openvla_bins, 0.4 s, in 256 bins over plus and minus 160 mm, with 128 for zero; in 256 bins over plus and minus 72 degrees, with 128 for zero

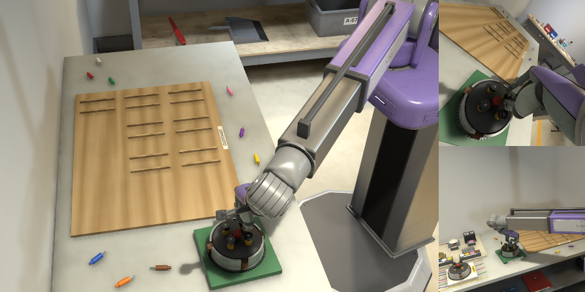R 56 166 1166, 0 74 67, -18 -66 73, 5, tips 15 35 121, 25 65 123, 4 44 117, -8 29 65, -17 31 56. Base. Camera 1847, 0 -74 -67

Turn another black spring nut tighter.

128 128 128 128 128 128 91 128 120 128 127 134 128 130 148 132 127 129 136 128 128 135 128 128 128
